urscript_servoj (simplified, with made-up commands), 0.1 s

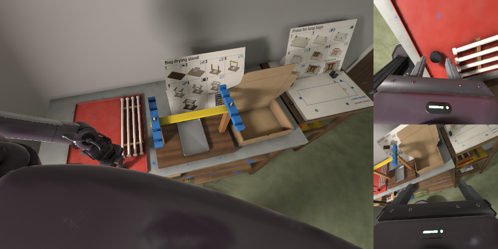R joints 71 131 -88 110 -34 44 -105, 320 -525 404, 65 42 -64, 33 -91 -26, 110. L joints 60 79 -122 109 -31 -22 22, 234 373 52, 0 0 -100, 100 6 0, 47. Torso joints 912. Base. Head 17 60. Camera 115 19 806, 47 15 -87, 30 -96 0
right: servoj([1.2374, 2.2949, -1.5439, 1.9147, -0.5931, 0.7695, -1.8329])
right: rq_move(0)
left: servoj([1.0420, 1.3766, -2.1258, 1.8995, -0.5349, -0.3888, 0.3918])
left: rq_move(145)
set_torso([0.912])
set_base([0.000, 0.000, 0.0000])
set_head([0.3009, 1.0501])

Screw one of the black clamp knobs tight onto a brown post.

right: servoj([1.2375, 2.2967, -1.5445, 1.9154, -0.5929, 0.7705, -1.8338])
left: servoj([0.9991, 1.3208, -2.1334, 1.8382, -0.4805, -0.3789, 0.3925])
set_head([0.2996, 1.0499])
